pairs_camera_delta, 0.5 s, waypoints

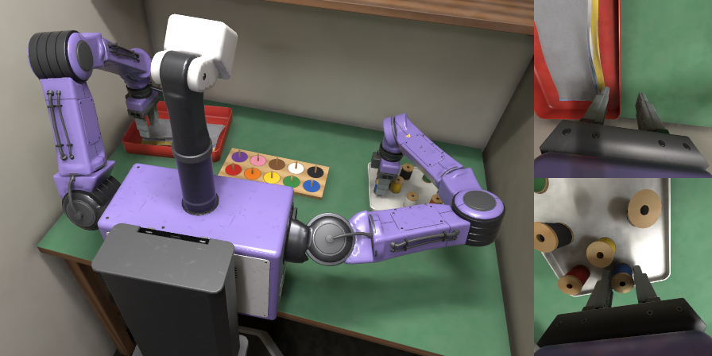R 338 22 1207, -2 70 71, -18 70 -69, 38. L -355 -152 1230, -1 71 71, -31 67 -67, 48. Base. Camera 1699, 2 -70 -71

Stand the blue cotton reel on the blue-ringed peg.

R: position x=+0 y=-5 z=-6 rotation rx=+0.1 ry=+0.1 rz=+0.1 grip=-16
